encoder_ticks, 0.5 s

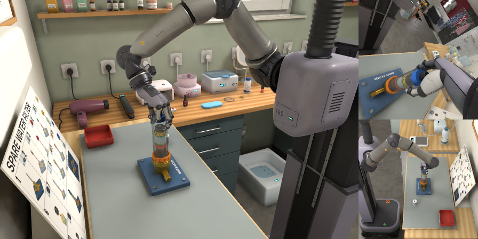R joints 143 -1 -9 87 -144 83 41, 463 -125 194, 0 0 -100, -46 89 0, 40, tips 13 10 105, 20 63 106, 5 63 105, -8 34 55. Torso joints 790. Base. Camera 652 501 533, -33 -83 -45, -93 37 -1
3671,2035,1943,3035,410,2987,2518,40,13,10,105,20,63,106,5,63,105,-8,34,55,790,0,0,2048

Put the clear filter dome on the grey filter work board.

3681,2035,1942,3031,408,2999,2526,23,15,38,99,19,47,102,4,49,102,-8,34,51,790,0,0,2048
